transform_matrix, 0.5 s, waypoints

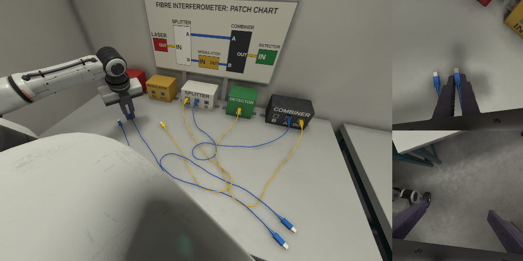R 283 -543 233, 0 0 -100, 0 -100 0, 128. L 293 615 31, 7 30 -95, 98 -21 0, 11. Base. Head 45 45. Camera 128 58 454, 50 50 -71, 71 -71 0
right matrix: 1.000 0.000 0.000 0.283 0.000 -1.000 0.000 -0.543 0.000 0.000 -1.000 0.233; gripper: 0.128
left matrix: 0.202 0.977 0.066 0.293 0.930 -0.213 0.299 0.615 0.306 0.001 -0.952 0.031; gripper: 0.011
base: 0.000 0.000 0.000
head: 0.787 0.787

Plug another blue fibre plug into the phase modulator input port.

left matrix: 0.681 0.697 0.225 0.360 0.662 -0.717 0.216 0.635 0.312 0.001 -0.950 0.065; gripper: 0.000
